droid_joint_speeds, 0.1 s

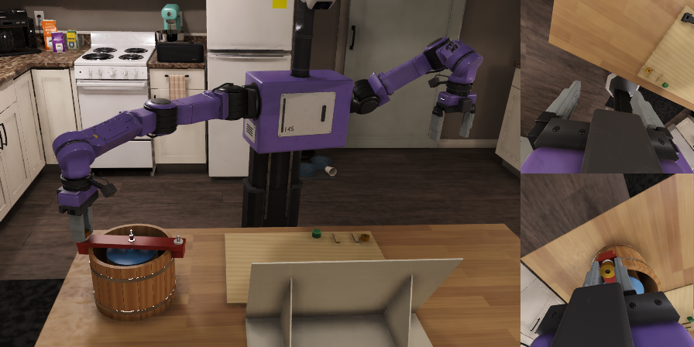R joints 96 66 82 27 58 111 -135, 457 -698 1060, 0 -2 -100, -86 50 -1, 27. L joints 151 48 45 96 -17 -115 72, 480 326 1219, 0 0 -100, 0 -100 0, 94. Torso joints 809. Base. Camera 1562 -665 1695, -85 32 -41, 34 94 3

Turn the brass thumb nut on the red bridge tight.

[-0.02, -0.12, -0.02, -0.22, 0.01, 0.06, -0.12, 0.76, 0.00, 0.00, 0.00, 0.00, 0.00, 0.00, 0.00, 0.00, 0.000, 0.000, 0.000, 0.00]
